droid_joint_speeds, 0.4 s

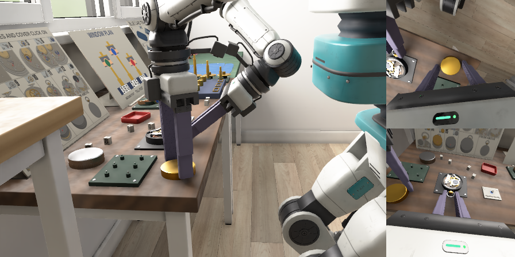R joints 92 -13 -122 106 -138 94 -44, 433 61 19, 79 -6 -62, -7 -100 0, 24. L joints 91 50 -103 109 -93 79 -95, 434 225 20, 0 0 -100, -44 90 0, 74. Torso joints 224. Base. Camera 337 804 272, 11 -95 -31, -99 -9 -6

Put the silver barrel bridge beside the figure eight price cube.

[0.00, 0.00, 0.00, 0.00, 0.00, 0.00, 0.00, 0.89, 0.13, -0.02, 0.10, 0.02, 0.14, 0.16, 0.02, 0.60, 0.000, 0.000, 0.000, 0.000]
